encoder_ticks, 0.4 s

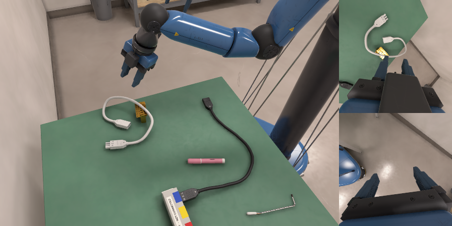R joints 24 7 97 15 -89 92, 520 -352 153, 34 13 -93, 86 -43 25, 94. L joints 7 18 92 3 -88 53, 624 269 213, 39 -1 -92, 79 -51 34, 39. Torso joints 810. Base. Camera 444 866 741, 6 -65 -75, -100 -9 -1
2326,2131,3151,2219,1037,3095,94,2126,2257,3097,2084,1052,2650,39,810,0,0,2048

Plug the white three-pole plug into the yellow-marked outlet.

2326,2131,3151,2219,1037,3095,94,2167,2243,2965,1972,1272,2263,39,810,0,0,2048
